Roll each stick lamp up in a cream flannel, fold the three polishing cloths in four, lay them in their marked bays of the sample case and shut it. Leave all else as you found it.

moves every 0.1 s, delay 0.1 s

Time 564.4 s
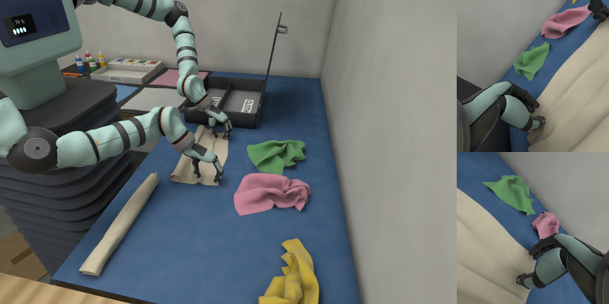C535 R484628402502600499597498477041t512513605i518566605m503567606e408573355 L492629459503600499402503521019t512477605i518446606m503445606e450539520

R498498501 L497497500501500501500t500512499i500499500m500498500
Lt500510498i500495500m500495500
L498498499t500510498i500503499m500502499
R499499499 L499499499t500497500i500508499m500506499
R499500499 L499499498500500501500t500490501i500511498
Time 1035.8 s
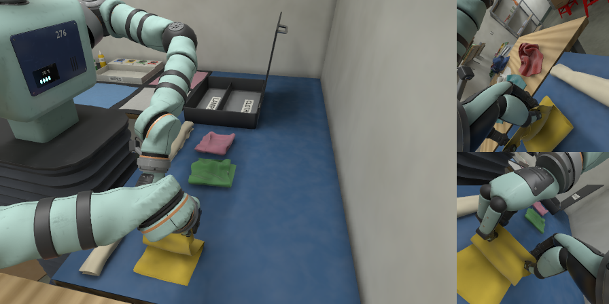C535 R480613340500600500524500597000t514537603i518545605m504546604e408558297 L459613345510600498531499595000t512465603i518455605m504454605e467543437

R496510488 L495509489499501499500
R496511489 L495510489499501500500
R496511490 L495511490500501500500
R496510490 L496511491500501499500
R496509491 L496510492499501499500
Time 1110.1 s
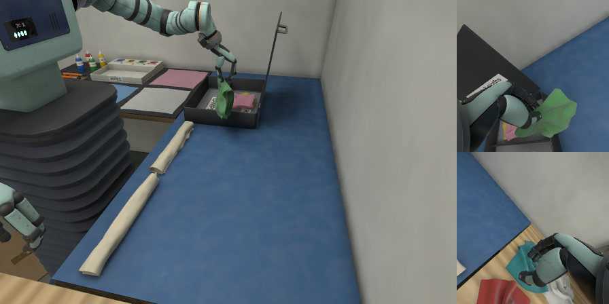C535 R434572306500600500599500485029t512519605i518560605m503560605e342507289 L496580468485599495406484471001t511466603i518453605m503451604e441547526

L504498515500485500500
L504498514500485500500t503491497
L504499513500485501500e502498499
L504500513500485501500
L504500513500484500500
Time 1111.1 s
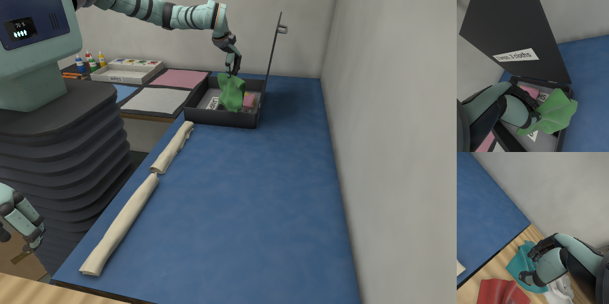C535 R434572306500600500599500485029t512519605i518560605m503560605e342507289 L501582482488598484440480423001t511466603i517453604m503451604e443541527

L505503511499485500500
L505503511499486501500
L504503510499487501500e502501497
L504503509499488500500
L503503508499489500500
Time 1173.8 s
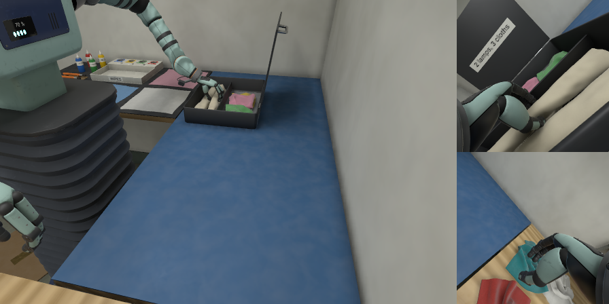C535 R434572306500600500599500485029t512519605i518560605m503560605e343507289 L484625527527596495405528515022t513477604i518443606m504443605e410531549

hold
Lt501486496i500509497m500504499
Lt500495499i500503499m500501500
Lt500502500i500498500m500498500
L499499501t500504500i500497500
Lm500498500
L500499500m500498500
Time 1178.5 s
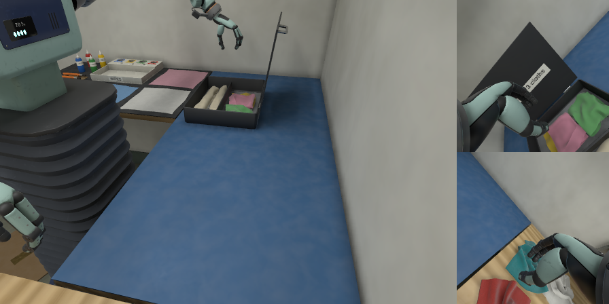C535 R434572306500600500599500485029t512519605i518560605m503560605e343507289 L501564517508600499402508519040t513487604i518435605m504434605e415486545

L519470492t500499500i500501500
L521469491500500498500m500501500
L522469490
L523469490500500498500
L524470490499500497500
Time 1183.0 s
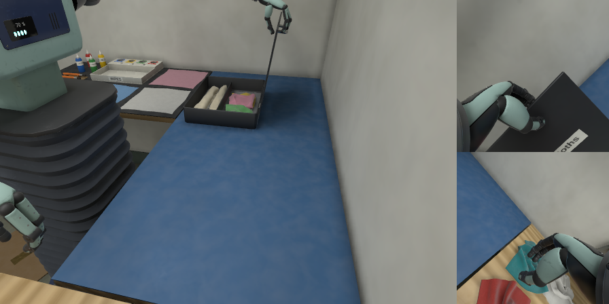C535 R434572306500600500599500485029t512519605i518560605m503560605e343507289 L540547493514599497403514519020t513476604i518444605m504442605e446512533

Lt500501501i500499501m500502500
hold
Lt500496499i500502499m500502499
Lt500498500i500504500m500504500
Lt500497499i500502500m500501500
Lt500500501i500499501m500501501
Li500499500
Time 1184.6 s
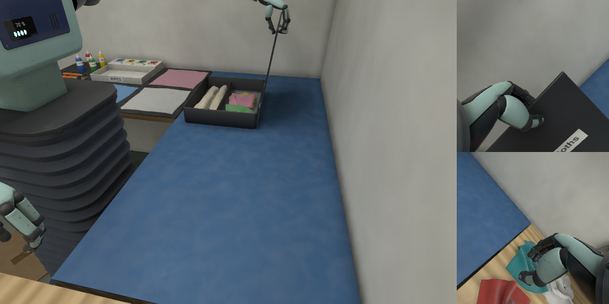C535 R434572306500600500599500485029t512519605i518560605m503560605e343507289 L539547493514599497403514519012t513473604i518448605m504448605e446512533

L489497502
L488497503
L487497503500500499500m500501500
L487496503
L486497503i500501500
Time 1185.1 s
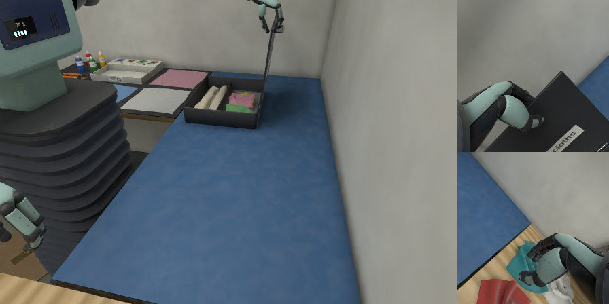C535 R434572306500600500599500485029t512519605i518560605m503560605e342507289 L534546494515599497403515518012t513473604i518448605m504448606e441509537

L486498503
L486498503500500499500
L485499503500500498500
L483499503499500498500
L482499504499500498500
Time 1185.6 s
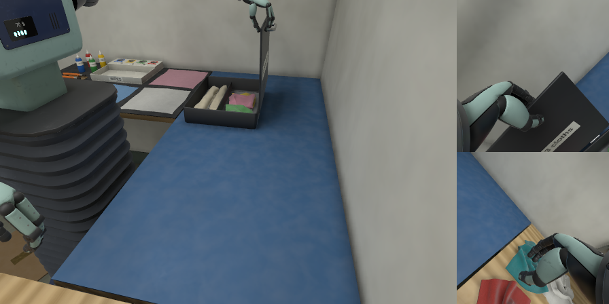C535 R434572306500600500599500485029t512519605i518560605m503560605e343507289 L526546495517598497403518518012t513473604i518448606m504448606e435506541

L483500504499500498500
L484500503499500498500t500501500i500499500m500499500
L487499502500500498500
L490499502500500498500
L493499502
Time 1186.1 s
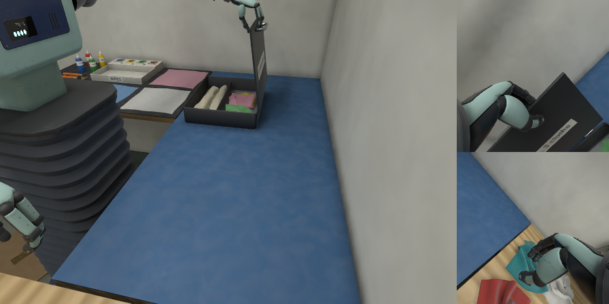C535 R434572306500600500599500485029t512519605i518560605m503560605e343507289 L519546497522598496404522518013t513473604i518448606m504448606e427499544

hold
hold
hold
L493501502499500499500
L486502503499500497500
L480503504499500496500
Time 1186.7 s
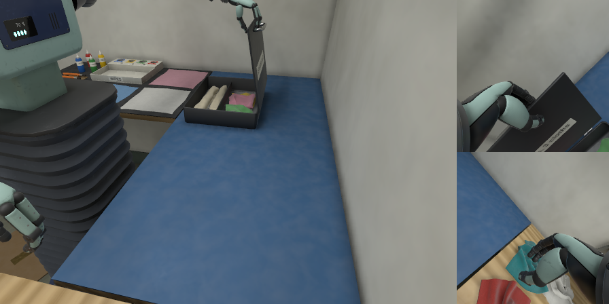C535 R434572306500600500599500485029t512519605i518560605m503560605e343507289 L517547497523597496404523518014t513474604i518447606m504447606e424497545

L477504504499501495500
L477505504499501495500
L477506505499500496500
L478507504499500496500
L479508504499500496500t500501500
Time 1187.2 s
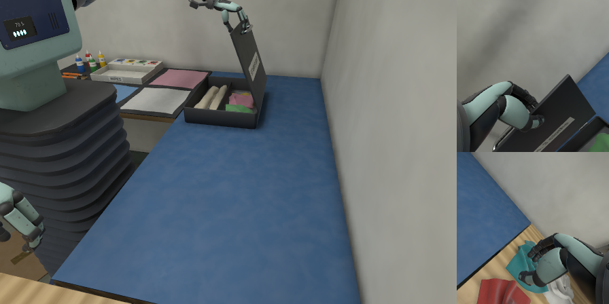C535 R434572306500600500599500485029t512519605i518560605m503560605e343507289 L506550500531595494407532518014t513474604i518447606m504447606e415485545

L480509504499500496500
L480509505499500496500i500499500m500499500
L480510505499500496500
L480511504499500496500
L480512504499500495500
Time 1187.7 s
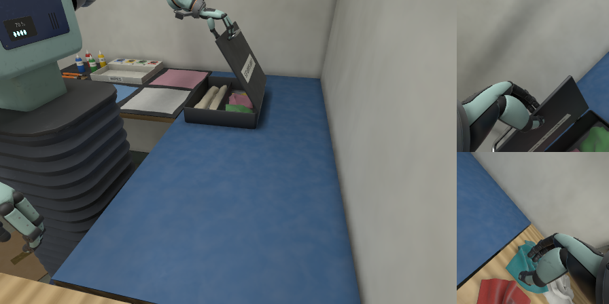C535 R434572306500600500599500485029t512519605i518560605m503560605e343507289 L495556502539592492410540517016t513475604i518447606m504447606e410480544

L481513504499500495500
L482514504499500496500
L482514504499500496500
L482516503499500495500
L483517503499500495500t501500500i500499500m500499500
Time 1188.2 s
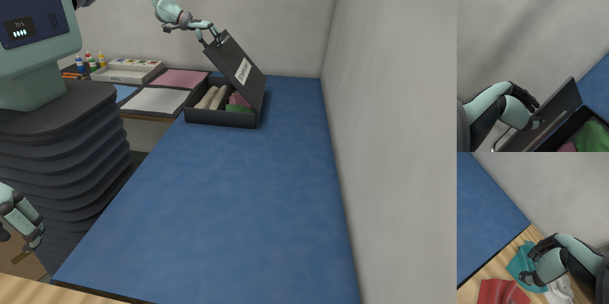C535 R434572306500600500599500485029t512519605i518560605m503560605e343507289 L484563504547588491414548516017t513476604i518446606m504446606e409481545

L483518504499500495500t501500500
L484518504500500495500
L486518503500500495500t500499500
L487518502499500496500
L488519502499500496500
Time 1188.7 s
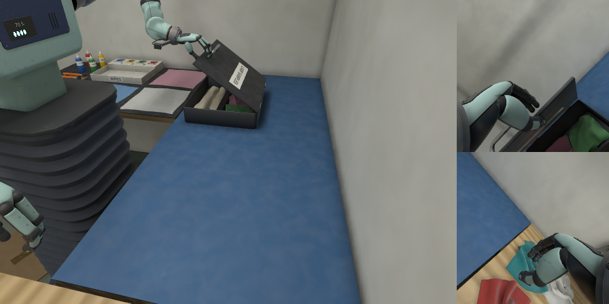C535 R434572306500600500599500485029t512519605i518560605m503560605e343507289 L476574505556582489419557516019t513477605i518446606m504445606e412489547

L489519502499500495500
L490520502499500495500
L491521502499500496500
L492522501499500496500
L492521501500500496500i500499500m500499500e494531504
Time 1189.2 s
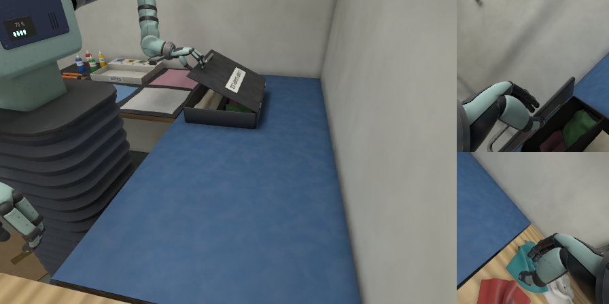C535 R434572306500600500599500485029t512519605i518560605m503560605e343507289 L470585506563577487425564514019t513477605i518446606m504445606e416502549

L493519501500500496500e487528506
L493516502499500497500t500498499e486525504
L494513501499500497500e488520503
L495511501t499498499e489516502
L497505501500500499500e494508501
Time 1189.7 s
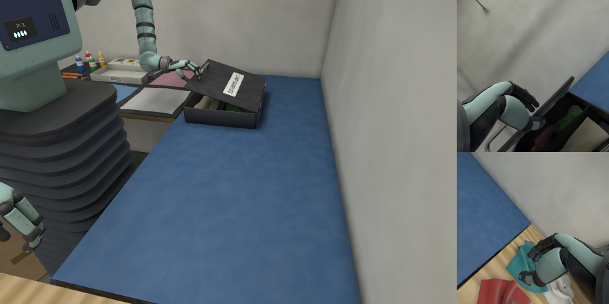C535 R434572306500600500599500485029t512519605i518560605m503560605e343507289 L466596507568572486430570514019t513477604i518445606m504445606e411517551

hold
hold
hold
L499502500500499499500t500499500
L497505501500499498500e494511500
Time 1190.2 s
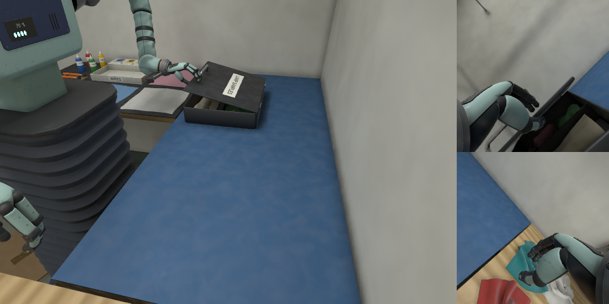C535 R434572306500600500599500485029t512519605i518560605m503560605e343507289 L466597507569571486431571514019t512476604i518445606m504444606e409519552

L496507501500500497500e487514501
L495509501499500497500e486517500
L495509501e487514500
L496508501500499499500e490513499
L497507501e492510499
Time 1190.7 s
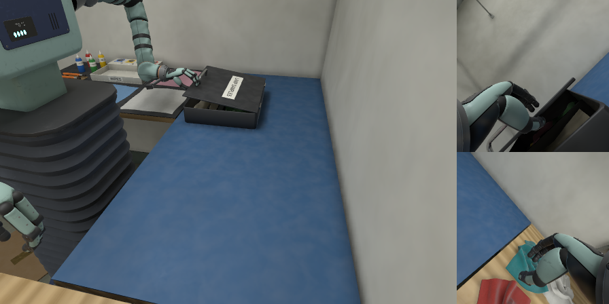C535 R434572306500600500599500485029t512519605i518560605m503560605e343507289 L464603508573567486434574512020t512477604i518445606m504444606e403527552

L497506500e494508499
L497506500e495507499
L498505500e494507499
L498503501t501499501
L498503501500500500500
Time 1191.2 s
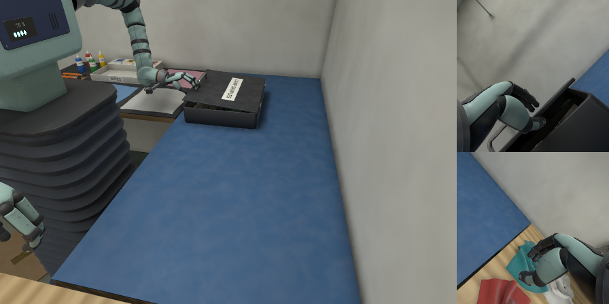C535 R434572306500600500599500485029t512519605i518560605m503560605e343507289 L462607508573567487434574512020t512477604i518445606m504444606e399532551

L499501500
hold
Lt500498499
hold
Lt500497499
hold
L499499500
Lt500497499
L498500500500501500500e494502500
L497500500e492502500
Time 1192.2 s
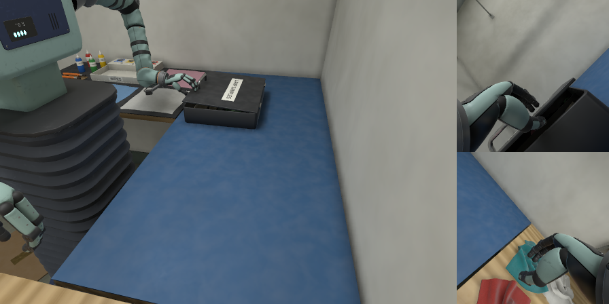C535 R434572306500600500599500485029t512519605i518560605m503560605e343507289 L462608508573567487434574512020t513477605i518445606m504444606e399533551

L497500501e494502500
L497501501e495502500
Lt500499500e495502500
L498500500
L498500500
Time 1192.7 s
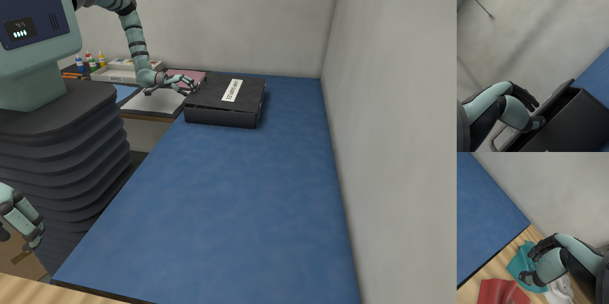C535 R434572306500600500599500485029t512519605i518560605m503560605e343507289 L461609508573567486434574513019t513476604i518445606m504444606e395534551

L498501501t500499500
L498501501t500499499e495501500
L498500500e494501500
L499500500e496501500
L499500500t499501500
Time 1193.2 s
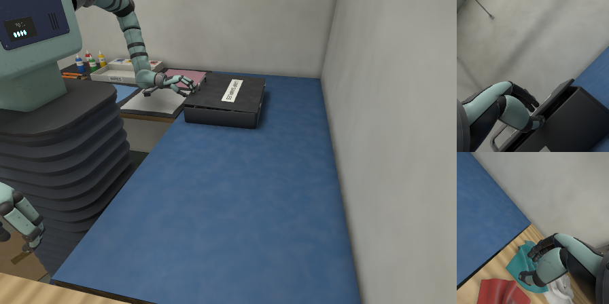C535 R434572306500600500599500485029t512519605i518560605m503560605e343507289 L460610508573567486434574513018t513475604i518445606m504444606e393535551

L499500500
L499501500t499503501
hold
L500502501
Lt500506502e496503499
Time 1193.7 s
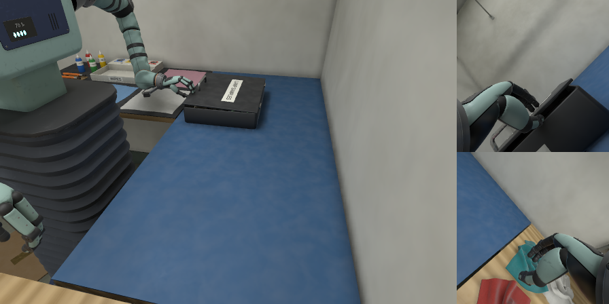C535 R434572306500600500599500485029t512519605i518560605m503560605e343507289 L459610508573567486434574513016t512473603i518445606m504444606e393536550

L501503500
L501503500t499509502
L501503500t499511502
Lt500513503
L502503501t500514503
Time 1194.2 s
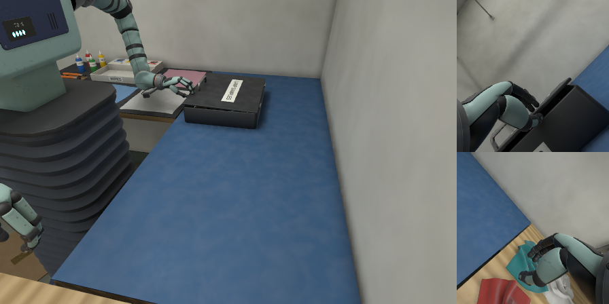C535 R433572306500600500599500485029t512519605i518560605m503560605e343507289 L459611508573567486435575513013t512470603i518445606m504444606e391537550

Lt500516503
Lt500517503
Lt500519503
L502502500t500520503
L502500500t500521502
L501500501t500522502
L500499501t500522502
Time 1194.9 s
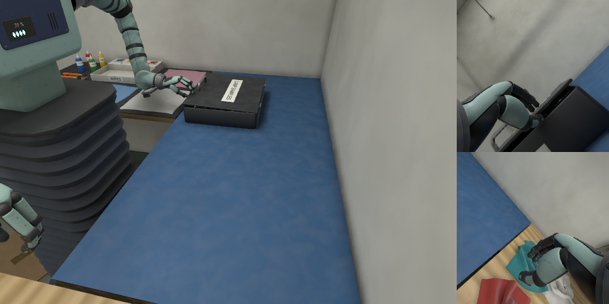C535 R433572306500600500599500485029t512519605i518560605m503560605e343507289 L459610508573567486435575513016t512473604i518445606m504444606e392537550

hold
Lt500520501
Lt500520501
L498502501
hold
Lt500509501
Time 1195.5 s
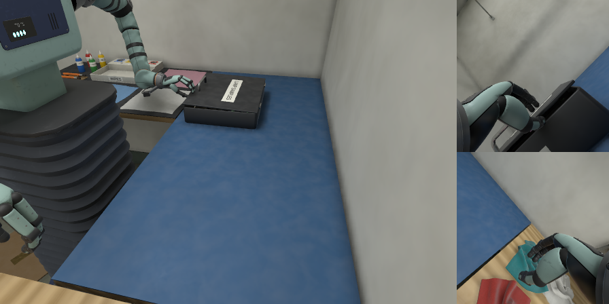C535 R434572305500600500599500485029t512519605i518560605m503560605e343507289 L459610508573567486434574513024t513481605i518445606m504444606e391536550

L500500501t500490500
Lt500485499
L500500500t500487499
Lt500492499
L499500500
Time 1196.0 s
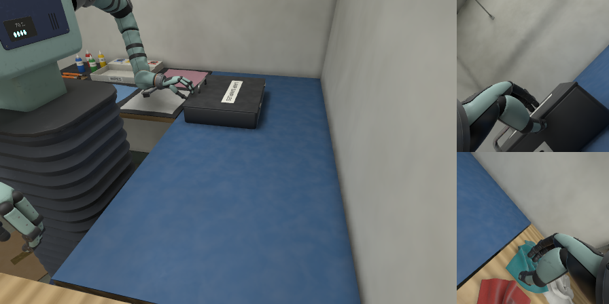C535 R434572306500600500599500485029t512519605i518560605m503560605e343507289 L459611509573567486434574513024t513481605i518445606m504444606e391537550

L499501500e495503499
hold
L500500500
L500500500
L500501500
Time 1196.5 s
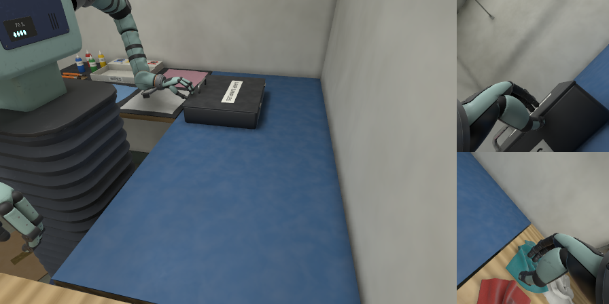C535 R434572306500600500599500485029t512519605i518560605m503560605e343507289 L458612509573567486434574513020t513477605i518445606m504444606e390538550

L499500500e495503499
L498499500e493502499
L497500501e494500500
L496499502e492502499
L494499502e489501499
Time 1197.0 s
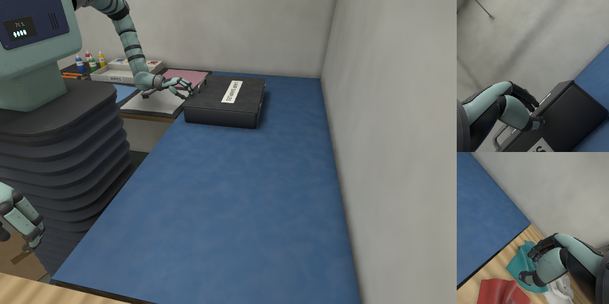C535 R434571306500600500599500485029t512519605i518560605m503560605e343507289 L458612509573567486434574513020t513477605i518445606m504444606e388538550

L494498501e487501499
L495498501e489501499
hold
hold
hold
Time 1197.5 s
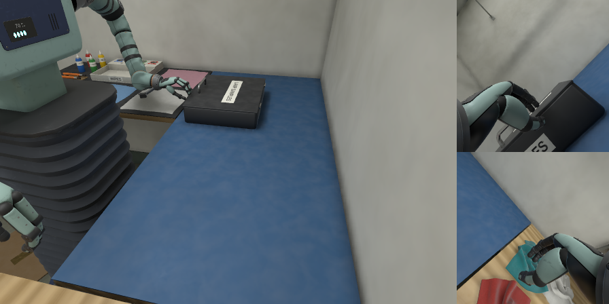C535 R434571306500600500599500485029t512519605i518560605m503560605e343507289 L455612510573567486434574513020t513477605i518445606m504444606e383539549

hold
hold
hold
L501500500
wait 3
Rt500497500i500502500m500502500 L500494500500500501500t500502500i500498500m500498500
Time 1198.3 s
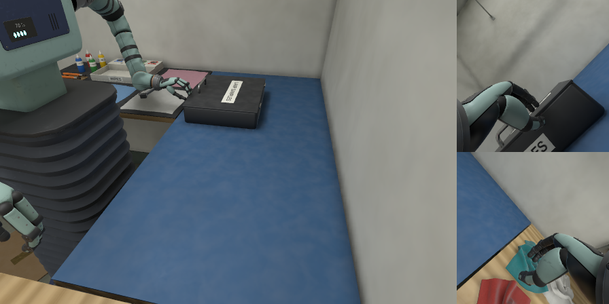C535 R434572306500600500599500485029t512519605i518560605m503560605e343507289 L455612510573567486434574513020t513477605i518445606m504444606e383539549

L500489499501500503500
Rt500496500i500504500m500504500 L500486498501500503500t500504500i500496500m500496500
Rt500498500i500502500m500502500 L500484498500500504500t500502500i500498500m500499500
Rt500496500i500504500m500504500 L500483499501500504500t500504500i500496500m500496500
Rt500498500i500502500m500502500 L500482499501500504500t500501500i500499500m500499500
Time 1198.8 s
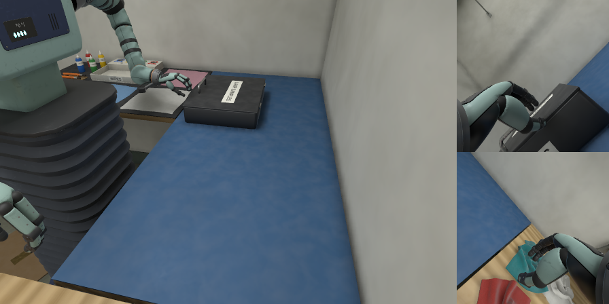C535 R434572306500600500599500485036t512515605i518563605m503564605e343507289 L455607509569571487430571513026t513480605i518441606m504441606e384532551

Rt500495500i500504500m500504500 L500483498501500505500t500504500i500496500m500496500
Rt501498500i500502500m500501500 L501484497501500505500t500501500i500499500m500499500
Rt501495500i500505500m500504500 L503484496501500506500t500506500i500494500m500494500
Rt500498500i500502500m500502500 L505485495501500507500t500501500i500499500m500499500
Rt500495500i500505500m500505500 L510485492502501507500t500506500i500494500m500494500
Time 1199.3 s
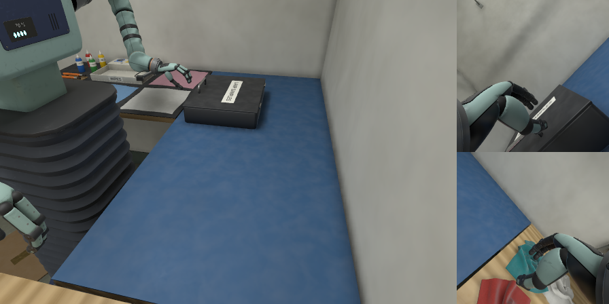C535 R434572306500600500599500485044t513511605i518568605m503567605e343507289 L455598508562578488424563515033t512483605i518438606m503438606e388520554

Rt500498500i500502500m500502500 L514485489502501508500t500501500i500499500m500499500
Rt500495500i500505500m500505500 L517485487502500509500t500507500i500494500m500494500
Rt500497500i500502500m500503500 L519485485502500510500t500501500i500499500m500499500
Rt500495500i500504500m500505500 L520486484502501510500t500506500i500494500m500494500
Rt500497500m500503500 L520487484502501509500t500502500i500499500m500499500
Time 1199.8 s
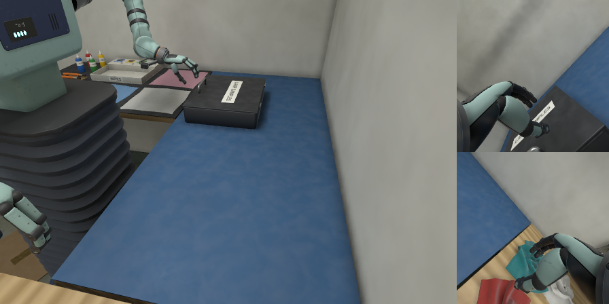C535 R434572306500600500599500485055t513506605i518573606m503573605e343507289 L463591502548587491414549517045t512489605i518432606m503432606e400509553

Rt500496500i500504500m500504500 L518488483502501509500t500507500i500494500m500493500
L516490483502501509500t501503500i500498500m500498500
Rt500496500i500504500m500504500 L515492482502500508500t501507500i500493500m500493500
L514493480501500508500t500503499i500497499m500497499
Rt500496500i500504500m500504500 L512493477501501509500t500508499i500492499m500492499
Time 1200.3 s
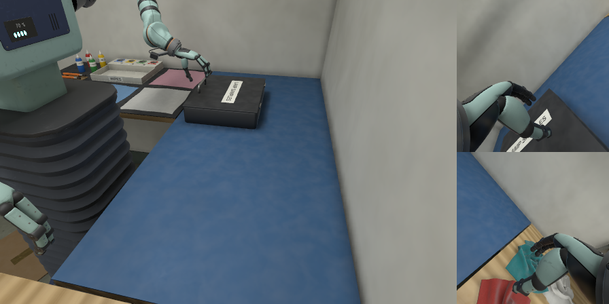C535 R434572306500600500599500485064t513501605i518578606m503578605e343507289 L472586492532595494408532520055t513494605i518427606m503427606e409507551

Rt500497500 L512493474502501509500t500504500i500497500m500496500
Rt500496500i500504500m500504500 L512494472502501509500t500508500i500493500m500493500
Rt500497500 L511495470502501509500t500501500i500499500m500499500
Rt500496500i499504500m500504500 L510495470502501508500t500505500i500495500m500495500
L509495471501501508500t500503500i500497500m500497500
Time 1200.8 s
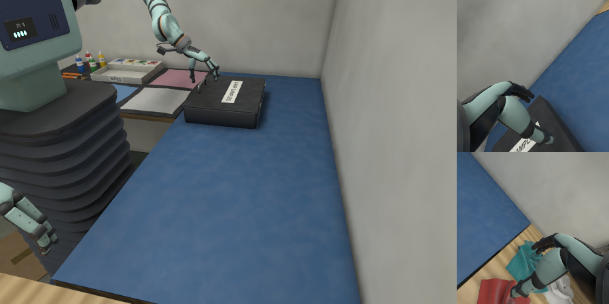C535 R434572306500600500599500485075t512495605i518583606m503583605e343507289 L479584478515599497404516522072t513503604i518418605m503418605e420520548

Rt500497499i500503499m500504500 L509496474501501507500t500506499i500495500m500494500
Ri500502499 L507496476501501506500t500502500m500497500e525515483
Rt500497499i500503499m500504500 L506496480501501505500t500504499i500496499m500495500
L504496484501501504500
L502498491500500503500
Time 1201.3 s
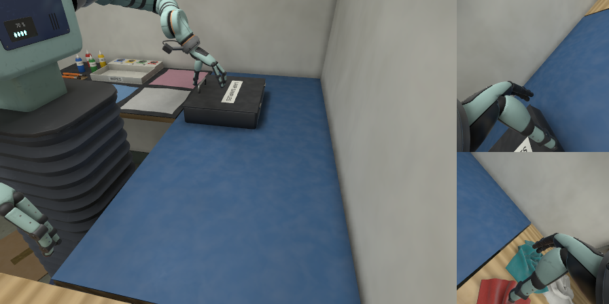C535 R434572306500600500599500485081t512491604i518588605m503588605e343507289 L483582464503600500403503525081t512508604i518413605m503413606e433530540

L500498498
hold
hold
hold
hold
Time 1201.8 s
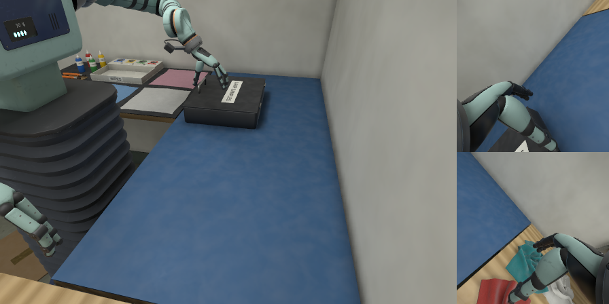C535 R434572306500600500599500485081t512490603i518589604m503590605e343507289 L484582461500600500403500525081t512510603i518411604m503410606e436532538

hold
R499499500 L499498501
hold
R499498500
L499499501
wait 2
